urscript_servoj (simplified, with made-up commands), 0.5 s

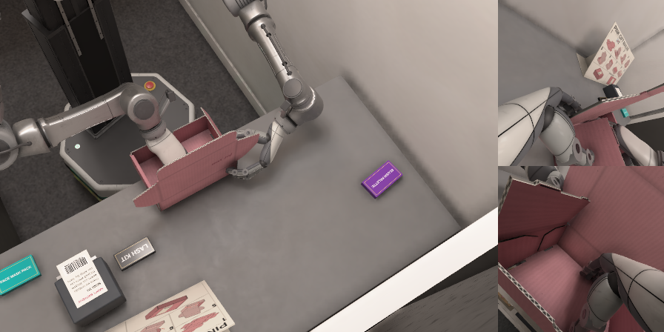R joints 20 36 -68 114 -4 -82 83, 487 -130 870, -2 0 -100, 99 -11 -2, 100, tips 9 -7 133, 25 109 135, 6 109 136, -11 110 131. L joints 35 11 -21 66 86 -78 23, 584 -34 944, -70 -68 -23, -70 58 42, 65, tips 12 -10 134, 25 -91 135, 6 -91 135, -12 -92 131. Torso joints 893. Base. Camera 951 -451 2170, -23 32 -92, 73 68 5
right: servoj([0.3578, 0.6266, -1.1812, 1.9959, -0.0742, -1.4288, 1.4559])
right: rq_move(9)
right: set_thumb([0.009, -0.007, 0.133])
right: set_index([0.025, 0.109, 0.135])
right: set_middle([0.006, 0.109, 0.136])
right: set_ring([-0.011, 0.110, 0.131])
left: servoj([0.6058, 0.1894, -0.3683, 1.1540, 1.4938, -1.3529, 0.4023])
left: rq_move(95)
left: set_thumb([0.012, -0.010, 0.134])
left: set_index([0.025, -0.091, 0.135])
left: set_middle([0.006, -0.091, 0.135])
left: set_ring([-0.012, -0.092, 0.131])
set_torso([0.893])
set_base([0.000, 0.000, 0.0000])

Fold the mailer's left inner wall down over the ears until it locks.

right: servoj([0.3610, 0.6259, -1.1755, 1.9849, -0.0319, -1.4211, 1.4475])
right: rq_move(14)
right: set_middle([0.006, 0.105, 0.137])
left: servoj([0.6140, 0.1559, -0.3771, 1.0719, 1.4869, -1.3255, 0.3416])
left: rq_move(124)
left: set_thumb([0.013, -0.013, 0.134])
left: set_middle([0.007, -0.091, 0.135])
left: set_ring([-0.012, -0.091, 0.131])
set_base([0.000, 0.000, 0.0002])
